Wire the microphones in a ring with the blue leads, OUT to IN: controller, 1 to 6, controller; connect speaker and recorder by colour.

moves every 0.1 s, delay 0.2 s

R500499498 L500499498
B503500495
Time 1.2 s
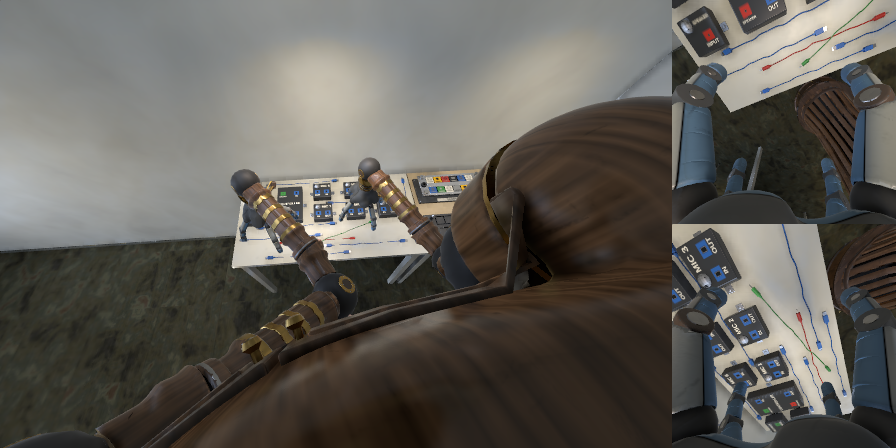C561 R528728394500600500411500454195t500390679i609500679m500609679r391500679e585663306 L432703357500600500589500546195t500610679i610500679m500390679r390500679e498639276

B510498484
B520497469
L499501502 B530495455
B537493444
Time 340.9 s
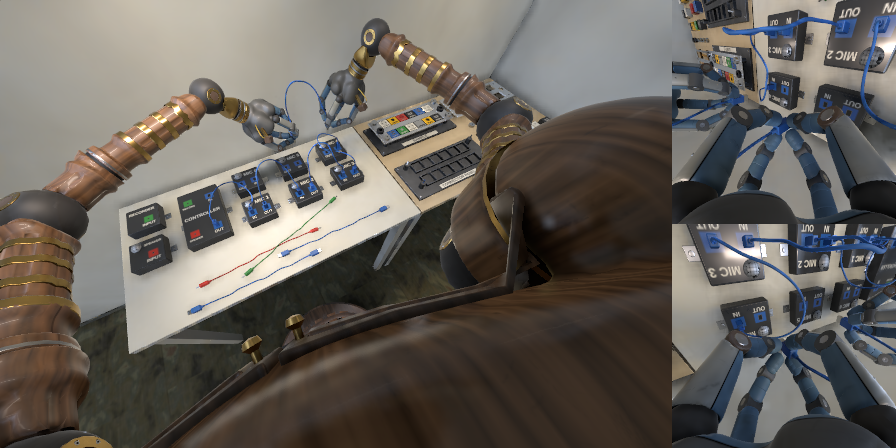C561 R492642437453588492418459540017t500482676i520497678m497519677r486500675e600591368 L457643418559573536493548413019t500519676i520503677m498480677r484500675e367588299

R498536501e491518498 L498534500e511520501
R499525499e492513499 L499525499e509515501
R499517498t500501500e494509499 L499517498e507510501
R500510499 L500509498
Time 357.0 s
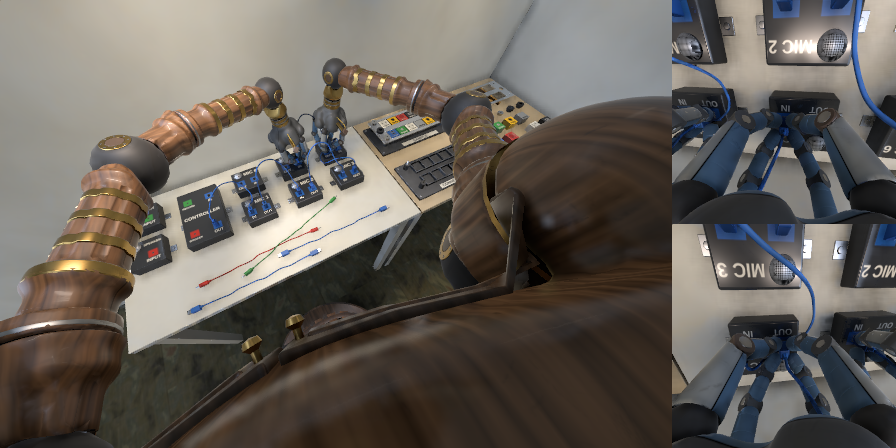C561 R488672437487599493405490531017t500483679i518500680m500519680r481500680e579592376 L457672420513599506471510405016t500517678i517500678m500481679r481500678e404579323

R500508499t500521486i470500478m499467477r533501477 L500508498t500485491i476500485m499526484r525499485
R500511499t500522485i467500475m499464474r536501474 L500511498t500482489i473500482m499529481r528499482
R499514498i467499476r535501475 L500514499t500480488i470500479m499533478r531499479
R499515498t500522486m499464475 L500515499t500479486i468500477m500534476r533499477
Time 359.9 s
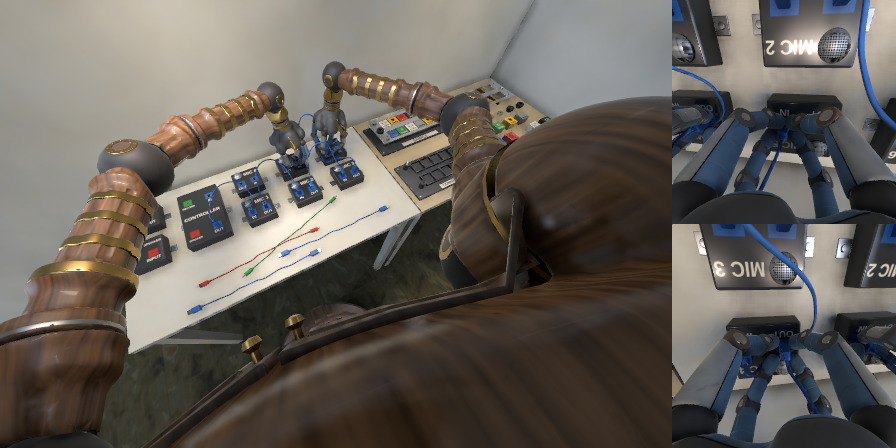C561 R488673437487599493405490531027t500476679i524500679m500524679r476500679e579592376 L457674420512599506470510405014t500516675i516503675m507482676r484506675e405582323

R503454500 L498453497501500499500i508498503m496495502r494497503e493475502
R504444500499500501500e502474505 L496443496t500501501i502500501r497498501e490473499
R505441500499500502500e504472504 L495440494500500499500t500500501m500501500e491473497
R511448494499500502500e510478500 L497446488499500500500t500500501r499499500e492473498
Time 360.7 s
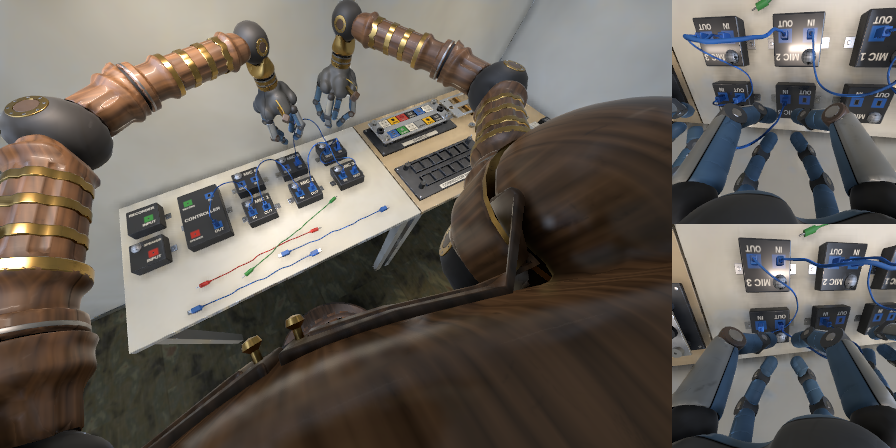C561 R496636433484598492406487531036t500472679i527500679m500528679r473500679e589576376 L456636413510599506469509405035t500527679i528500679m500472679r473500679e394560320

R545502456497498503500e547514468 L511499438492502517500e509484502
R545504454497498503500e546515465 L511501437492502517500e514486505
R545505454497499502500e544515461 L510503438492502517500e520488507
R545507455497499502500e541516458 L510506439491502517500e524493509
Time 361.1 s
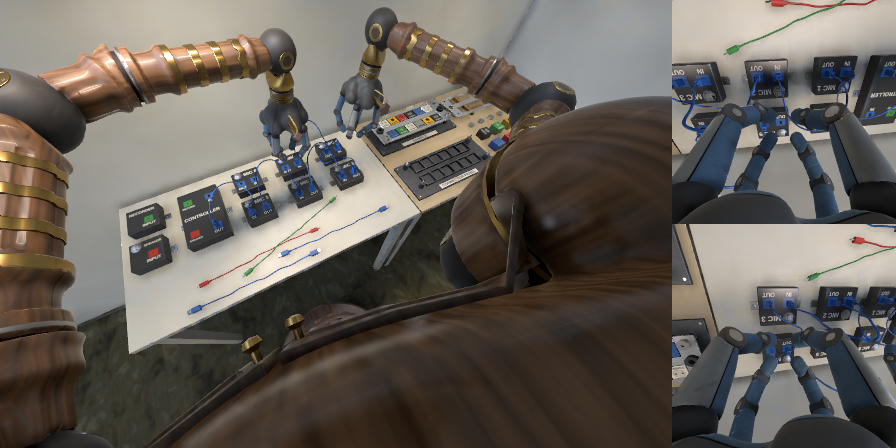C561 R514636415479597490406483529036t500472679i527500679m500528679r473500679e610579364 L459634388486599497466493406035t500528679i528500679m500472679r473500679e392550319

R544511457497498503500e538518455 L511511440491501517500e527500511
R543518459497498503500e534521452 L510522445492501516500e529509512
R543524461497498503500e530522450 L508532449492501515500e531518513
R542528462497499503500e526523448 L507539452492501514500e539513513
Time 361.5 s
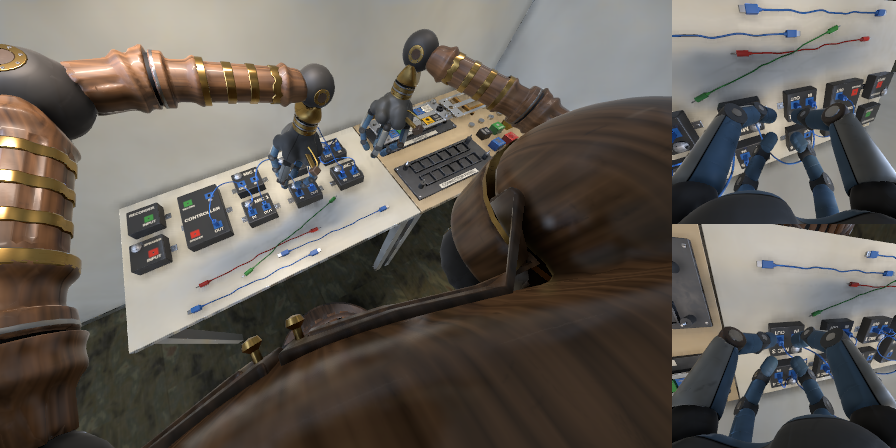C561 R534640397475596487406480528036t500472679i527500679m500528679r473500679e630586344 L463638362462592488468474409035t500528679i528500679m500472679r473500679e400545322

R539529464497499502500e522521449 L507543453492501514500e543514513
R532523470498499502500e515516458 L507542455493501514500e541525511
R523516478499499501500 L506540458494501512500e537532509
R512509488499499500500 L504531467495501509500
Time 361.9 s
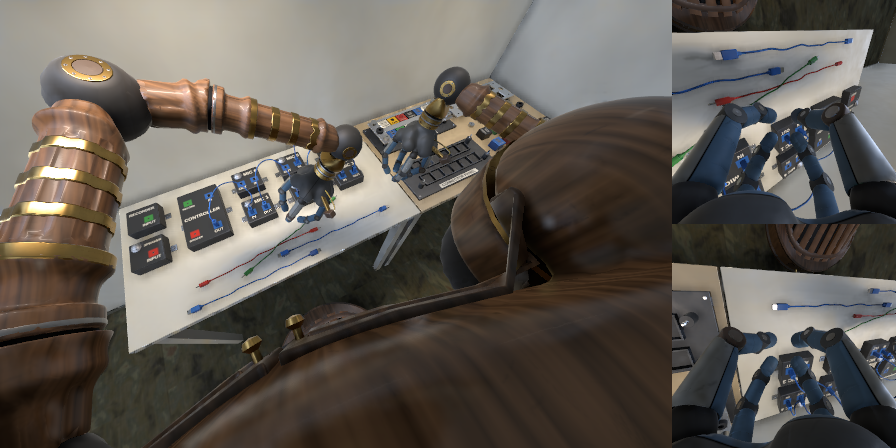C561 R552652381471594483407476527036t500472679i528500679m500528679r473500679e643596320 L465655341443579479474458413035t500528679i528500679m500472679r473500679e414550327

R504503495 L502521477496501506500
L500511488498500503500
hold
hold
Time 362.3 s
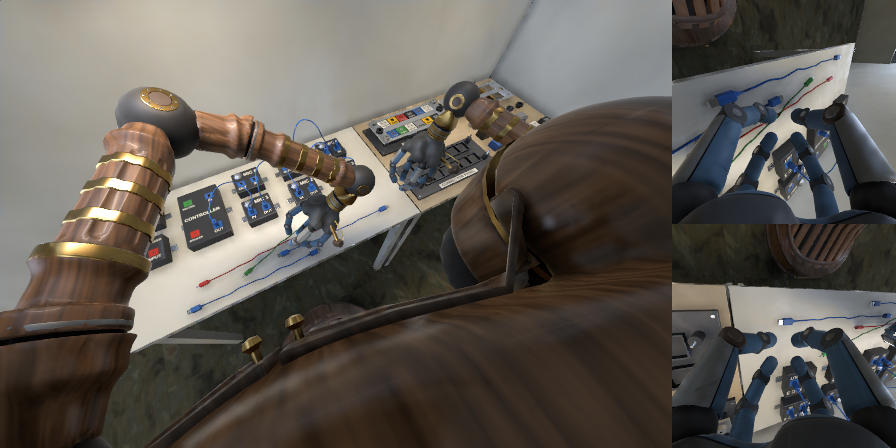C561 R557655377470594482407476527036t500472679i527500679m500528679r473500679e645598311 L466667329432569475479449417035t500528679i528500679m500472679r473500679e426562330

hold
L497504497500499500500
L492509495500497500500
L485516493500495499500
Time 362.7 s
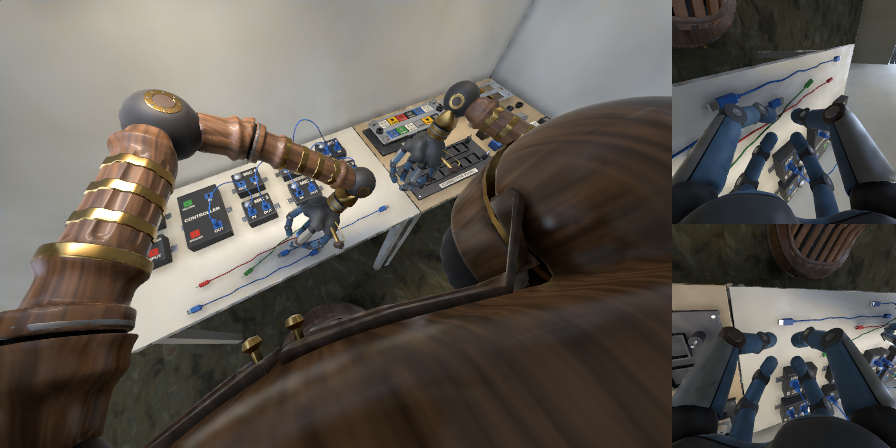C561 R557655377471594482407476527036t500472679i527500679m500528679r473500679e646598311 L467667328433569475479449416035t500528679i528500679m500472679r473500679e427563330

L480522491500494499500
L479524490500494500500e486515497
L482523491500495500500e491512498
L487517493500497500500e492509498
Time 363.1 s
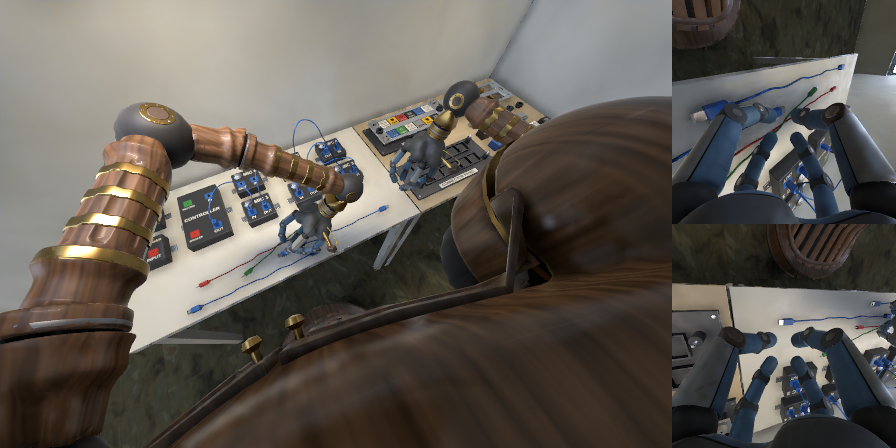C561 R557655377471594482407476527036t500472679i527500679m500528679r473500679e646598311 L460676325435569469486449415035t500528679i528500679m500472679r473500679e421568329

L492511495t500497500i498500500m500503500r502500500
L496506497501499500500t500491500i492500500m500508500r508500500
R499500498 L498504497t500489500i489500500m500511500r511500500
Lt500498499i497500499m500503499r503500499
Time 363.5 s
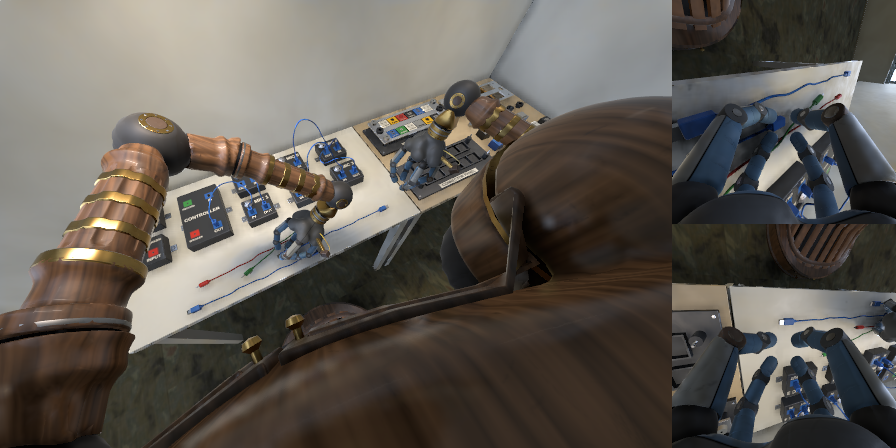C561 R557655377471594482407476527036t500472679i527500679m500528679r473500679e646598311 L455682323436569466489449415033t500526679i527500679m500474679r474500679e418572328

L499500499t500496497i493499496m500508496r506500496
L500501499m501507495r505500496
L500501499t500496499i492499497m501508497
Lt500498499r503500499
